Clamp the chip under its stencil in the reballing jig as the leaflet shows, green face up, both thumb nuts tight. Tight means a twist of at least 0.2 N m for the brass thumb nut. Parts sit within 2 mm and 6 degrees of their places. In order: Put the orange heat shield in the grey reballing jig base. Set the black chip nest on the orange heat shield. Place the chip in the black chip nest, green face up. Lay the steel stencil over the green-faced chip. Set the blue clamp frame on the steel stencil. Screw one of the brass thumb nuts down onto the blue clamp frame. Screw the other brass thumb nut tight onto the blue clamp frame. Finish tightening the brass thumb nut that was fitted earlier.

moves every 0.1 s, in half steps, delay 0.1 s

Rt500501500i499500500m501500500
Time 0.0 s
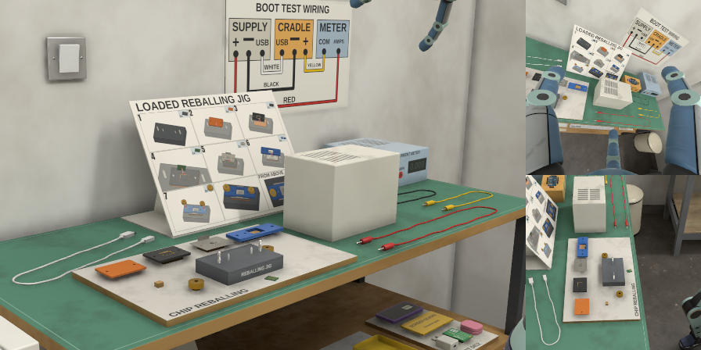C512 R554492552453543577586502551142t500418647i571541647m429541647e618452425

R494500499499498497500t500512500i490494500m510494500
R482500498500492493500
R463500496498484487500t500511499i491495499m509495499
R442502491496474479500t500507499i491495499m509495499
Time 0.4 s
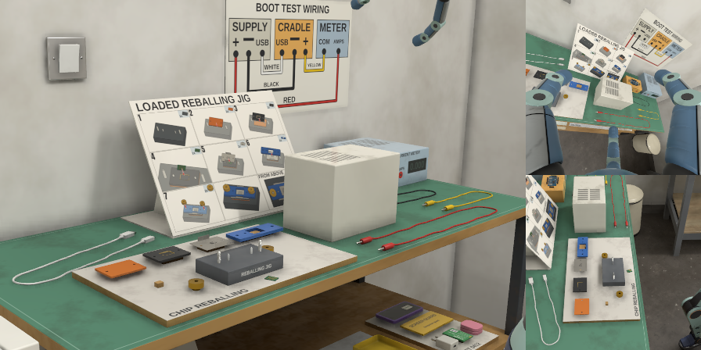C512 R552492552452545575584499554126t500429647i561535647m439535647e619451426

R429514489497468475500t500506500i490495500m510495500
R422532490498464473500t500505500i490494500m510494500
R418548488498460473500t500506500i489494500m511494500
R420556486499458476500t500507500i490494500m510494500
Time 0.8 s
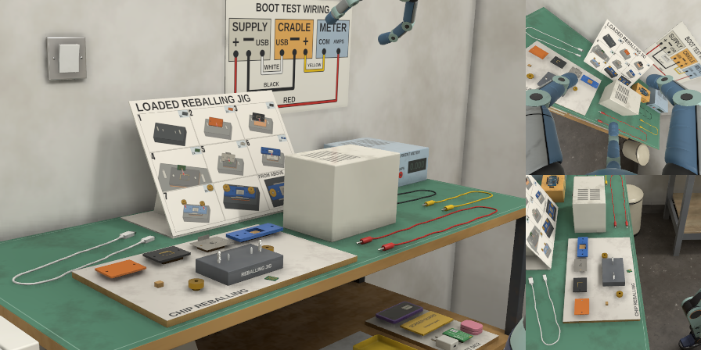C512 R536498550446557562567485573104t500437647i551529647m449529647e619447438

R418562485499458478500t500508500i490494500m510494500
R418564488500458481500t500508500i490494500m510494500
R418566488499456483500t500508500i496497500m504497500
R418566488499456483500t500509500i496498500m504498500
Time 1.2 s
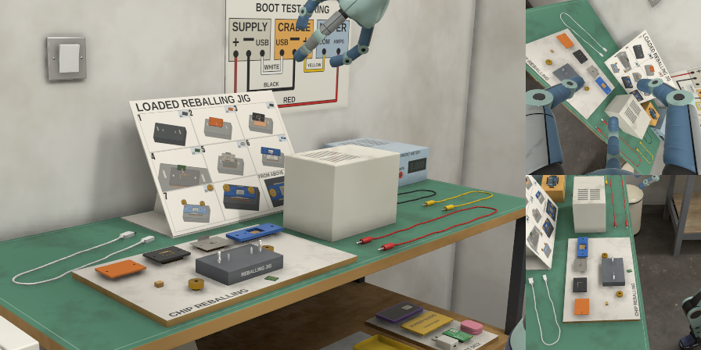C512 R518512546440567543538476589080t500446646i539522647m461523647e611444453

R418564488499456486500t500510500i498499500m502499500
R418564488500454488500t500503500i493496499m507496499
R417566489502452489500t500514497i480488494m520488494
R417566489502452492500t500505499i494496499m506496499
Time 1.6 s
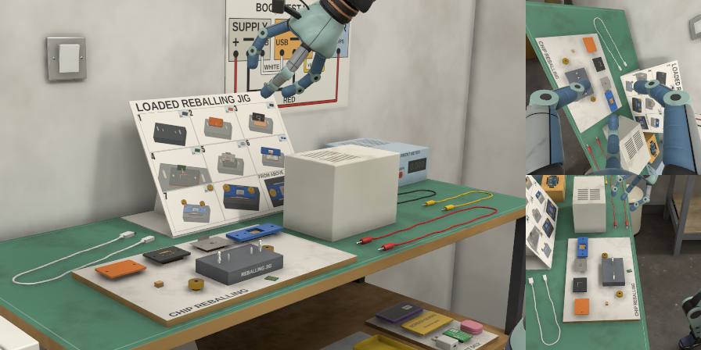C512 R500526543437574523504474596067t500455646i534520646m466520646e597444469

R419564490501454494500t500502500i505503501m495503501
R417564489500454496500t500496502
R419566490501452498500
R418566492500452500500
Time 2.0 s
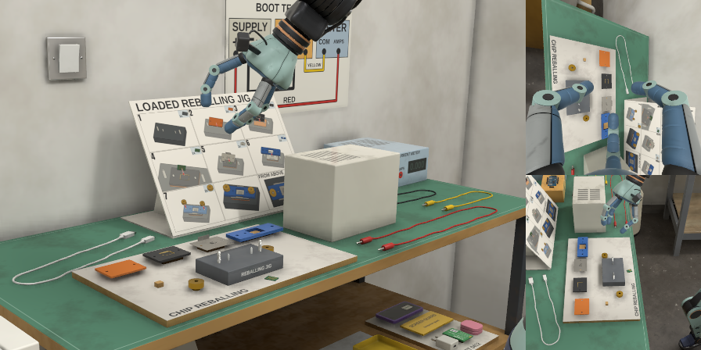C512 R482541540437578501469473591064t500459646i534520646m466520646e581450485

R418564492499454502500
R417566489501454503500
R417566489501454505500
R416566491499454509500
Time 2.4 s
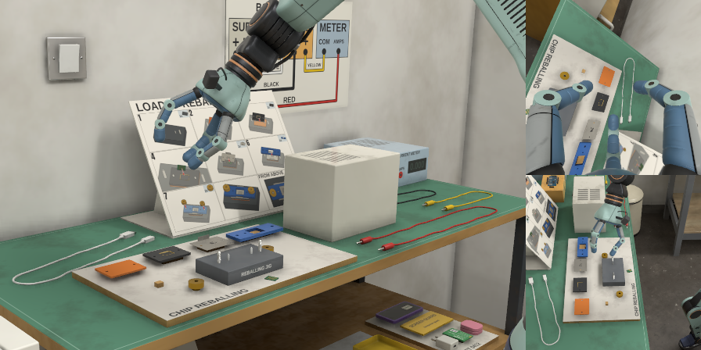C512 R465555537441578480439473574067t500458647i536521646m465521646e563463499

R418566492498454511500
R416568491497454512500
R424566493497460512500
R436568494499466513500
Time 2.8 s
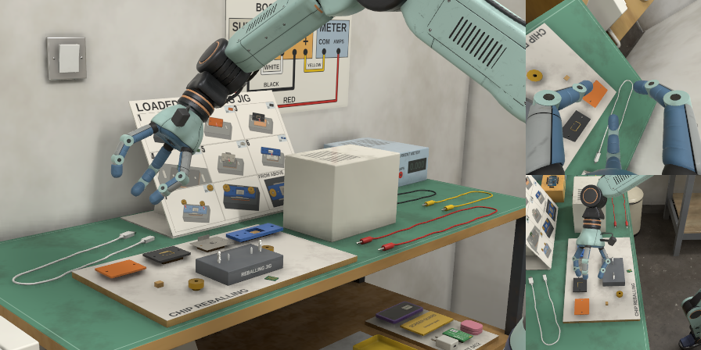C512 R447570534447574459419469550067t500458647i536521646m464521646e546484510

R454564495498476511500
R476560497499488506500
R491550499
R497534501501500503500
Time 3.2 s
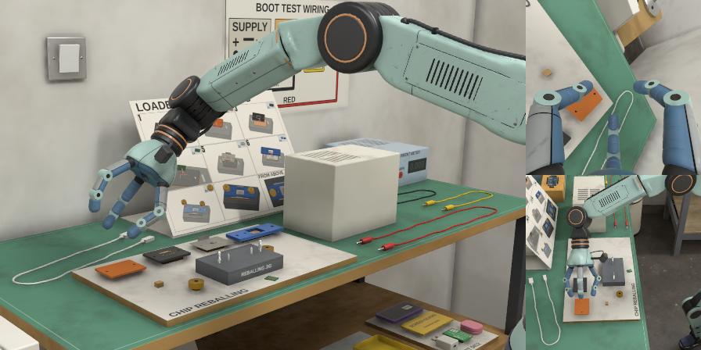C512 R439584532450571450414465537067t500458647i536521646m464521646e536506515

R501518503
R501506503
hold
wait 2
R501510503
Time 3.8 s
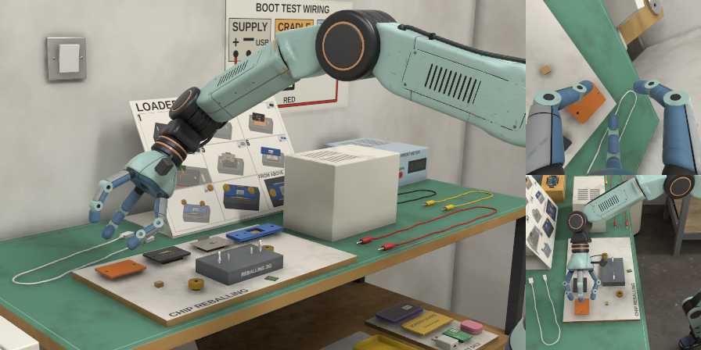C512 R439587533449571451414464537067t500458647i536521646m464521646e535509516

R504520505
R506532509
R509540512
R505540510
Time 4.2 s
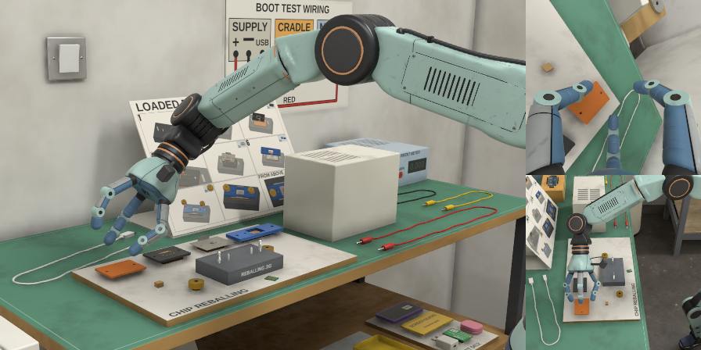C512 R440591534449571451414464537067t500458647i536521646m464521646e535511517

R503534507
R502524504
R502516501
R500508500
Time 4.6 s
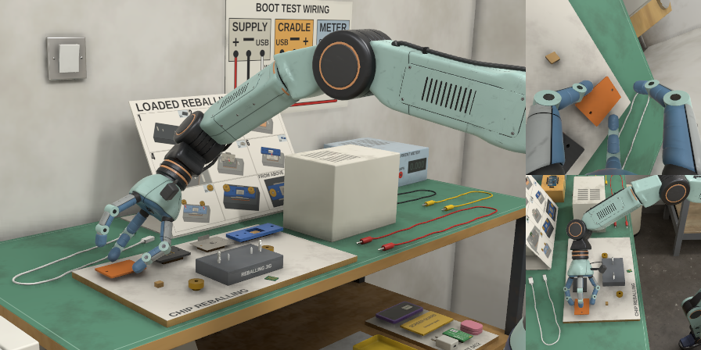C512 R441599535449571451414464537067t500458647i536521646m464521646e535516519

hold
hold
Rt500512499i490494500m510494500
hold
Rt500512500i490494500m510494500
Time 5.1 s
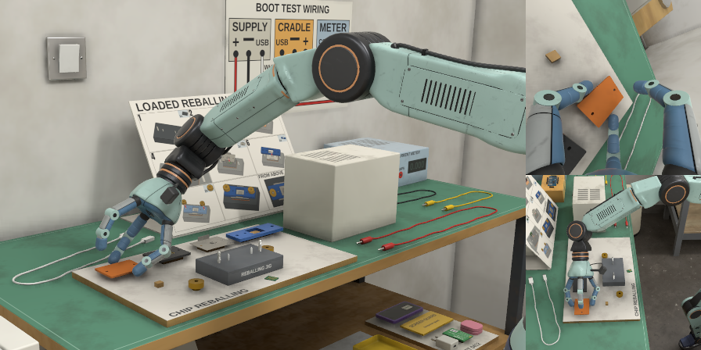C512 R441600535449571451414464537063t500460647i534520646m466520646e535517519

Rt500503499i496498499m504497499
Rt500503499i496498499m505496498
Rm504496498
hold
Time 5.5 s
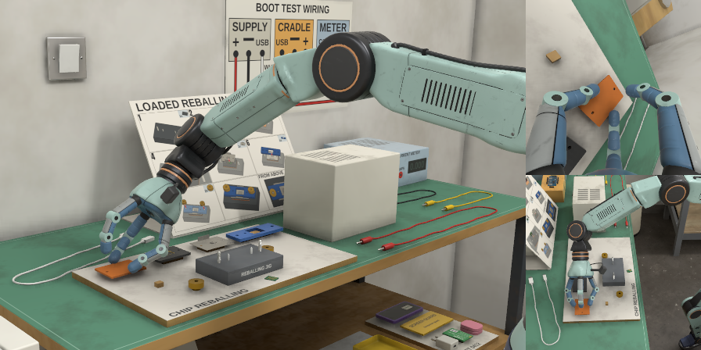C512 R441599536449571451414464537045t500468646i525514646m473517646e535517519

hold
R500492500
R500478500
R502460501
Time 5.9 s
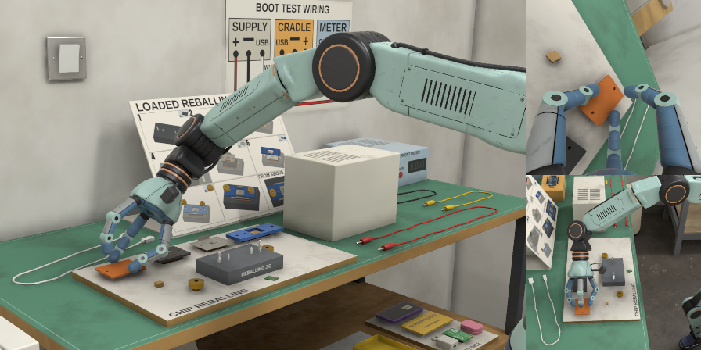C512 R441599535449571451414464537044t500468646i523513646m474517646e535517519

R509448501
R528442503
R551448508498500499500
R577464512
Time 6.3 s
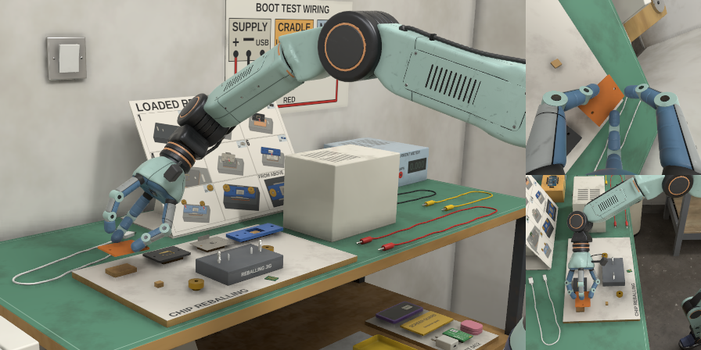C512 R443589536449571451414464537044t500468646i523513646m474517646e537507518

R595484514
R601494515499500497500
R604498514
R604500514499500497500
